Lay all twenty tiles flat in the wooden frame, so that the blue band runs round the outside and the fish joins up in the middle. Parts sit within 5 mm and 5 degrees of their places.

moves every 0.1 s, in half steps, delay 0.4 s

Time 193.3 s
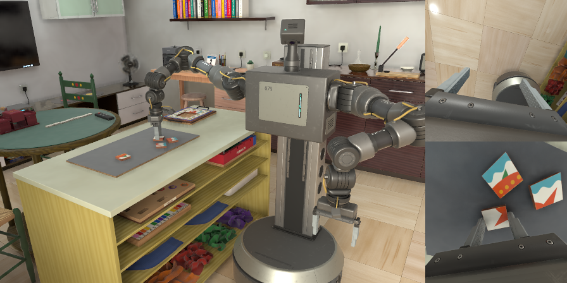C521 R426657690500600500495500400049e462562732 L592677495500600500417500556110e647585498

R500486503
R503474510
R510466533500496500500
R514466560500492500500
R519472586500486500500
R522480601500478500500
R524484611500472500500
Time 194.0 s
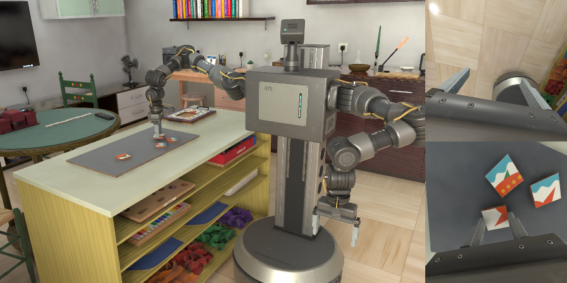C521 R427653692500600500495500400049e464560733 L592677495500600500417500556110e647585498

R525488614500466500500
R525490614500462500500
R525494614502460501500
R523496615502460501500
R523496613502460501500
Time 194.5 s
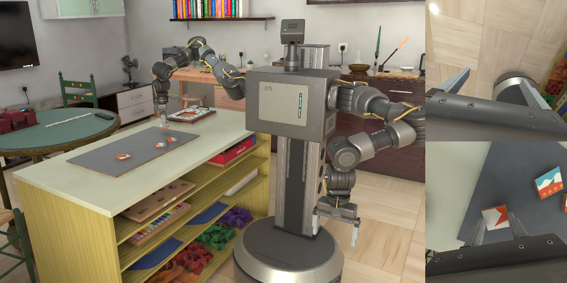C521 R432647716500600500513500401049e479551740 L592677495500600500417500556110e647585498

R525498614501460498500
R526500612501460498500
R525502614500460500500
R523502613502460501500
R523506610502460501500
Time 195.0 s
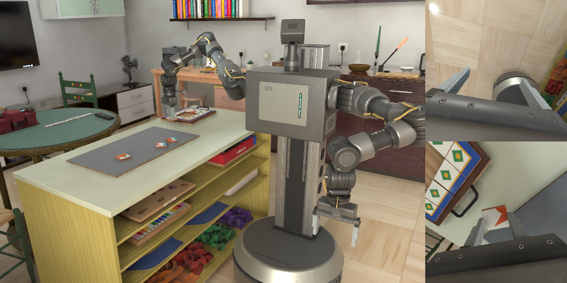C521 R438646746500600500547500412049e492546744 L592677495500600500417500556110e647585498

R522508604502462501500
R517512588502468501500
R515514571503476500500
R510518546501484498500
R505518527500490500500
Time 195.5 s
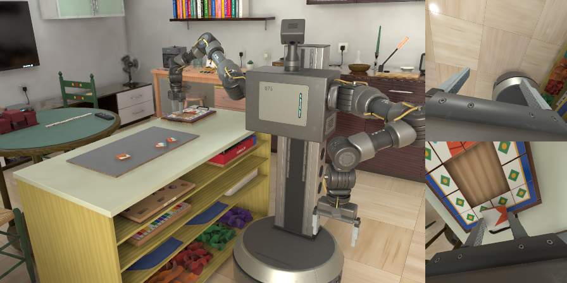C521 R444647776500600499575500434049e494547745 L592677495500600500417500556110e647585498

R501512511
hold
hold
hold
hold
